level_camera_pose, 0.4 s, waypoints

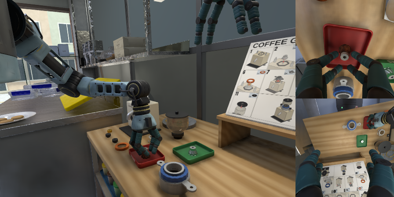R 175 -65 399, 0 100 0, -36 0 93, 112, tips 19 -66 131, 19 66 131, -19 66 131, -19 -66 131. L -18 290 549, 9 98 -15, 86 0 51, 28, tips 18 22 131, 19 -22 131, -19 -13 129, -19 14 129. Base. Camera 324, -1 18 98, 100 6 0
R544484350500600500464500593112t500500500i500500500m500500500r500500500 L495573387509598485586500551028t500500500i500500500m500500500r500500500 B500500500

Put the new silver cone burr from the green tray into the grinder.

L495570387509598485586500551032t500501500i500498500m500490502r500510502
